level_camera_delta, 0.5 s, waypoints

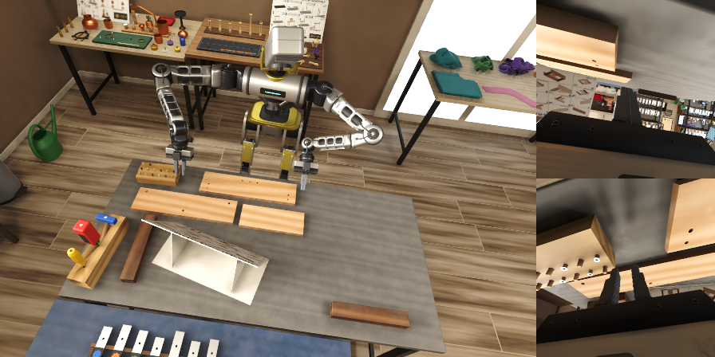R -319 1080 879, -5 91 -40, 99 0 -13, 20. L 245 1095 832, -10 50 -86, 99 0 -12, 0. Base. Camera 1921, 6 78 62, 100 -8 0

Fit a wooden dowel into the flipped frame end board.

R465485495541500494500 L500500500 B500500500
